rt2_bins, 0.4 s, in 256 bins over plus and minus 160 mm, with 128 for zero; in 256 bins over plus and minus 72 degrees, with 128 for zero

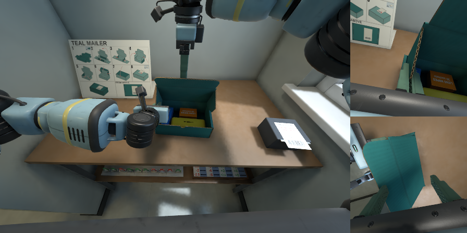R 591 -50 271, 0 -1 -100, 99 -15 0, 90. L 571 54 120, 90 -12 -42, -12 -99 1, 2. Base. Head -2 49. Camera 210 -3 455, 66 -3 -75, -4 -100 0

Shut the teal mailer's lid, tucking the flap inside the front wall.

0 107 131 100 128 128 129 46 128 128 128 128 128 128 254 128 128 128 128 128
